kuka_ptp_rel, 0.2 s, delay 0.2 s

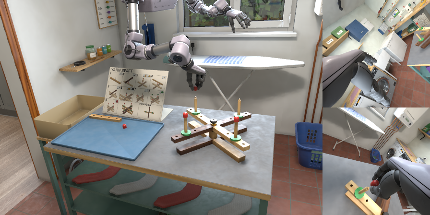R joints 5 19 101 54 -91 -65, 432 -271 236, 0 0 -100, 28 96 0, 14, tips 15 32 124, 22 61 125, 5 61 125, -12 43 56, -28 40 51. L joints -32 61 139 13 -36 27, 419 318 436, 42 2 -91, -80 47 -36, 96, tips 15 12 123, 26 -105 124, 5 -106 125, -16 -106 122, -40 -102 103. Torso joints 730. Base. Camera 1068 -1347 691, -57 71 -41, 80 60 -7

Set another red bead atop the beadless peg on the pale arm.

R: PTP_REL {A1 0.02, A2 -0.05, A3 -0.82, A4 0.28, A5 0.46, A6 -0.55}
R: GRIP(0.1)
L: PTP_REL {A1 -0.03, A2 0.06, A3 -0.01, A4 -0.06, A5 0.03, A6 0.10}
